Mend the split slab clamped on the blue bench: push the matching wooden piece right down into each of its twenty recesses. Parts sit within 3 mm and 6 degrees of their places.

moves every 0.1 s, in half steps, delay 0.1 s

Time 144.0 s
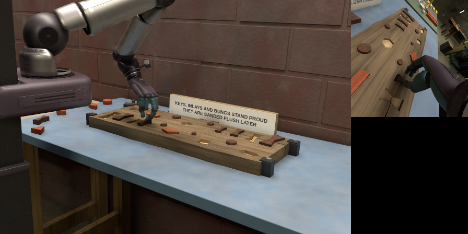C516 R478590583497600500578502437017t515530625i524562626m506562625r490541561l478539555e489483538

R506520492500500494500r500499505l501500502
R501528496
R497532497i500501500r500500502l500500502
R498536494l500500502
R498538494
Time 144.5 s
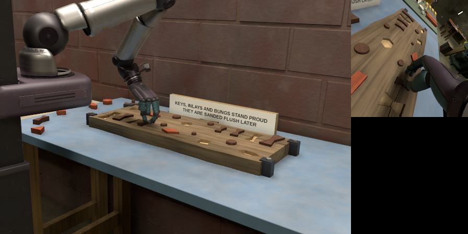C516 R479594582500600501578500437016t515531624i524563626m506562625r490540566l478539558e490486540

R498536494
R500536494
hold
hold
R494500506494498500500t499489502i500506500m500507500
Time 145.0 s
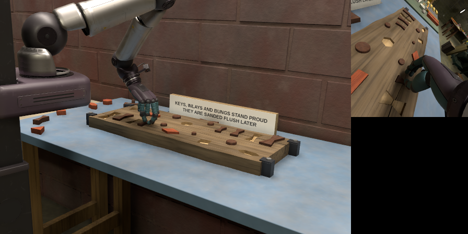C516 R479595583500600503578502438014t515533623i524563626m506562625r490540566l478539559e490486540

R482472523494494500500t499483502i500510500m500511500e487492519
R461466553495482498500t499481502m500509500e478494541
R441468581497470497500t500489500
R424484598499462498500t500500499l500500501
R419494608500458500500t500504499
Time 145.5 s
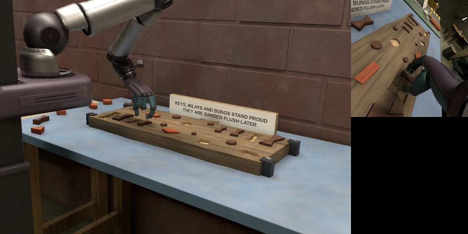C516 R471590594500600500586500449041t515517624i524573626m506573625r490540566l478539559e485486548

R417498611500458500500t500504500
R418498613500456500500
R418498613500456500500e444526578
R417498611502456499500e442528573
R417500611502458499500
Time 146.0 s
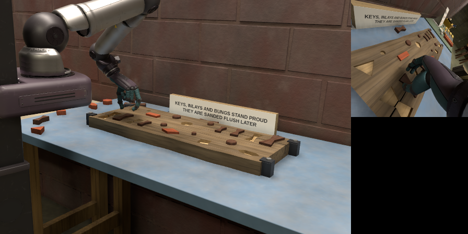C516 R454590617500600499597500477037t515521624i524573626m506573625r490540566l478539560e474490565

R417498611502458499500
R418498613503458501500
R418498613501458502500
R419498610503458501500
R417500611502456499500
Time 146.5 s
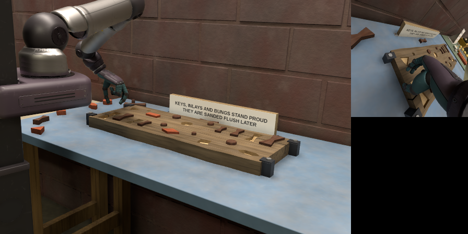C516 R437590641500600499600500507037t515521624i524573626m506573625r490540566l478539560e460495578

R419498610502456499500
R418498613502456499500
R420498612502458499500e425540540
R421498609503458501500e424544538
R429502596503456501500e438542530
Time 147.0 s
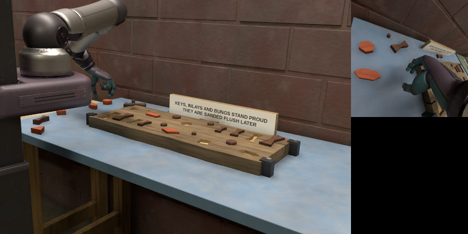C516 R420590665500600499593500537037t515521624i524573626m506573625r490540566l478539560e444502587

R440508579503456501500
R448534571502464499500
R452560565502478499500
R464580548
R478580529
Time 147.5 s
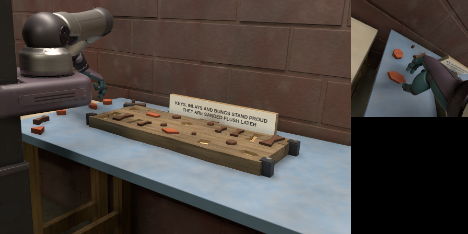C516 R409598680500600499582500557037t515521624i524573626m506573625r490540566l478539560e431513592

R492558509
hold
hold
hold
hold
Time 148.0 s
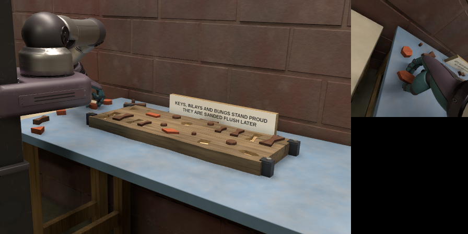C516 R408606682500600500582500557037t515521624i524573626m506573625r490540566l478539560e428519593

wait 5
Rt500505500i500494500m500495500
hold
Rt500505500i500493500m500495500
Rt500505500i500493500m500495500
Rt500501500i500493500m500495500
Ri499497499m500499500
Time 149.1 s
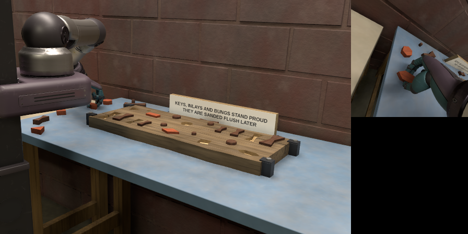C516 R408606682500600500582500557026t515525625i524565626m506566625r490540566l478539560e428519593

Rt501514497i498493498m500496498r500500499l501500499
Rt503527492i498489496m499491496r500500497l501500497
Rt504534487i498485494m499487494
Rt504531488i498484494r500500497l501500497
R501482497t504532488i497482494m499485494r500500497l501500498
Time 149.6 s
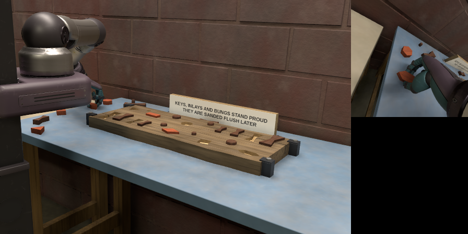C516 R408606682500600500582500557022t515528624i524565626m506565625r490540563l479539557e428519593

R502456495l500500498
R511424488r500500497l500500498
R523398473
R543398452500498500500r500501497l500501498
R564416427500496500500
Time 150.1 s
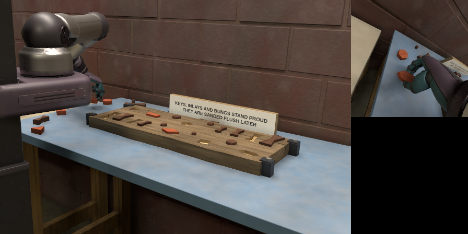C516 R410594680500600500582499557022t515527624i523564626m505565625r490540559l479539554e435508591

R581448409
R592472399498496501500m500486494r499501498l500501498
R595490394498496501500e611450435
R597496393498494501500
R596500391t503532488r500502499l500501499
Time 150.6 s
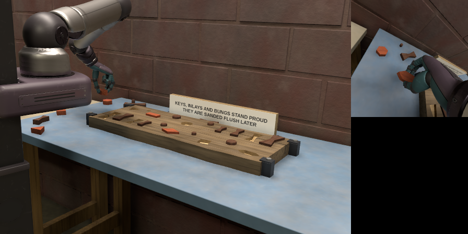C516 R427585662500600500581499559022t515527624i523564626m506565625r490541556l478541551e458493579

R597498393500496500500
R596500391500496500500
R597498393500496500500e577460410
R597500393498496501500
R595498394498496501500
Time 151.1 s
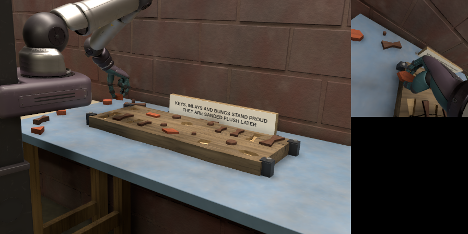C516 R447585640500600501579499562022t514527624i523564626m506565625r490543555l478542550e475484561

R595498394498496501500
R595500394500496500500e552466393
R597500393500496500500e549470388
R597500393500494500500e543472384
R597498393e533470385
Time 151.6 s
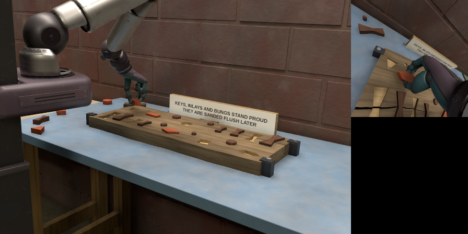C516 R467586619500600500577500564022t514527624i523564626m506565625r490543556l478542550e486477539

R595498394500496500500e524470384
R595500394500496500500e518472384
R595500394500496500500e509474385
R597500393500496500500e503474385
R595498394500496500500e496476389
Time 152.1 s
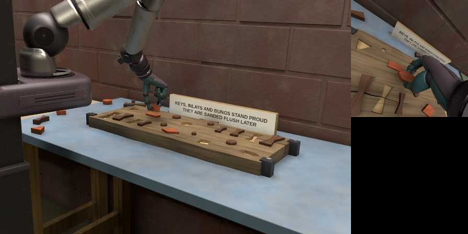C516 R487586597500600500575500567022t514527624i523564626m506565625r490543555l478542550e489471515

R595498394500496500500e489478394
R595498396500496500500e485480401
R595500396500496500500e482482409
R595500396500496500500e479484419
R595500394500496500500e476484430
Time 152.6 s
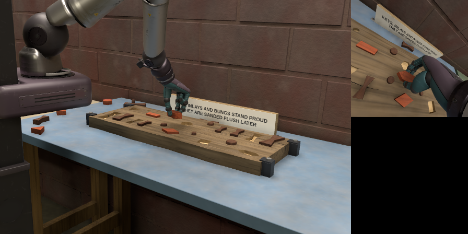C516 R507586576500600500573500569022t514527624i523564626m506565625r490543556l478542550e486467495

R595498394500494500500e476484441
R595498394
R595498396500496500500
R595498396500496500500
R595498396499496498500
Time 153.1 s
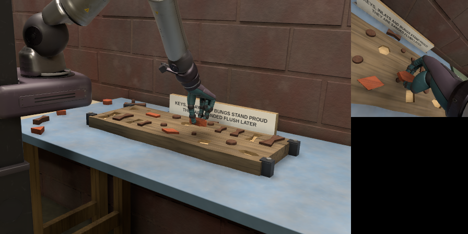C516 R527586554499600500570500571022t514527624i523564626m506565625r490543556l478542550e482464486

R595498394499496498500
R593500394499496498500
R593500394500496500500
R592500397500496500500e514522491
R586498405500496500500e517526494
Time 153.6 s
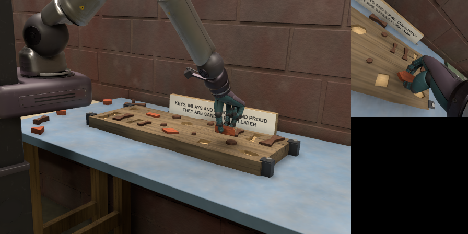C516 R546586533500600500568500573022t514527624i523564626m506565625r490543556l478542550e482466482

R573498418e517526494
R553498440e513522495
R528498465499498498500e507514496
R509498484
hold
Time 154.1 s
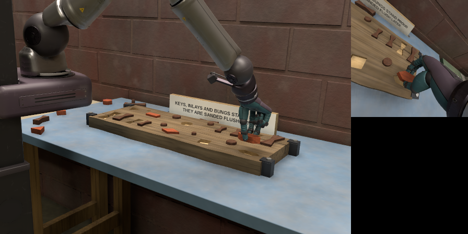C516 R559586519500600500566500575022t514527624i523564626m506565625r490543556l478542550e485470481

hold
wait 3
R497498503
R495498504
hold
R495498504
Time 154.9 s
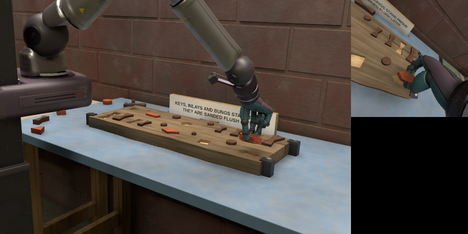C516 R559586519500600500566500575022t514527624i523564626m506565625r490543556l478542550e485470481

hold
hold
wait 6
R497522499503504501500
R497546499503506503500
R497558499
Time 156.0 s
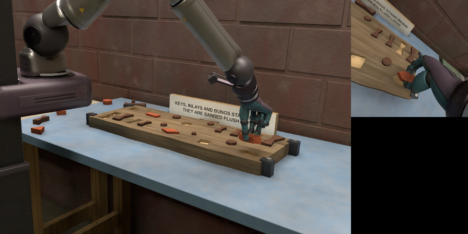C516 R559588519500600500567500574022t514527624i523564626m506565625r490543556l478542550e486472480

R497552499
R497544499500502500500
R496538499499502498500
R496528499
hold
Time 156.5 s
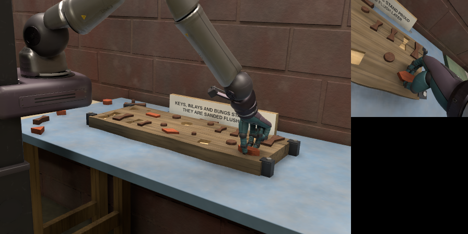C516 R559596519499600501569500573022t514527624i523564626m506565625r490543556l478542550e489478478

hold
hold
R497510499t503525492i498487496m500489496
R497500499t501509498i500495499m500496499
R497496499t500499500i500501500m500501500
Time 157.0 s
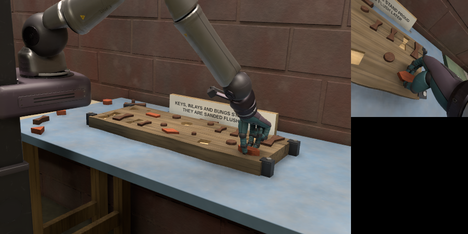C516 R559596519499600501569500573023t514526625i523564626m506565625r490543556l478542550e488478479

R497492499t500497500i500503500m500503500
R496478499t500496500i499505500m500505500
R498462501t500496500i500507500m500506500r500498504l500498504
R505460509t500498499i500505499m500503500l500499503
R514470516i500502499r500498507l501498505
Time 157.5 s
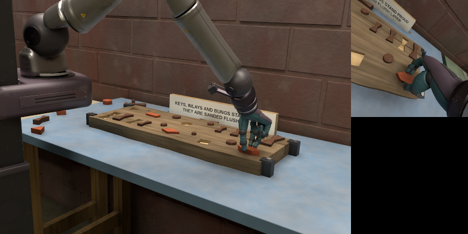C516 R559592519499600501569500573035t514521624i523572626m506572625r490541559l478541553e487475479

R523486524t501501500r500500504l501499502
R526498527i500499500r500500502l500500502
R518512521499500498500r500500502l500500502
R508520510
R498526501r500500502
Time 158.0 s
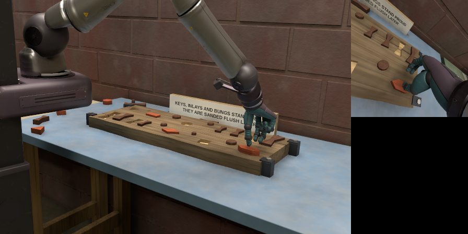C516 R564592524499600501569500573034t515522624i523571625m506571625r490541564l478540557e489476484

R495530498r500500502l500500502
R493538498
R494544500
R493542498t499498501l501500501
R494540500t498497501
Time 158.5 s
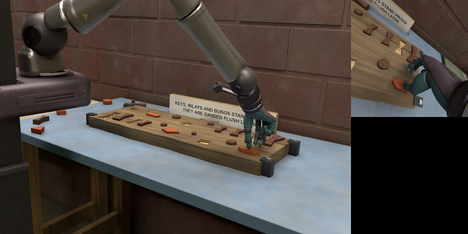C516 R564594523500600500569500572031t516525623i523571625m506571625r490541566l478540559e490478484

hold
Rt498496502
Rt498496502
Rt498495502
R494538500t498495502
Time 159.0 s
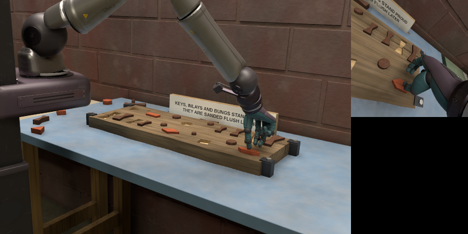C516 R564594524499600500569501572032t515524623i523571625m506571625r490541566l479540560e491478485

R493538498
R492540496t498495502
Rt499495502
Rt499494502
Rt499494503
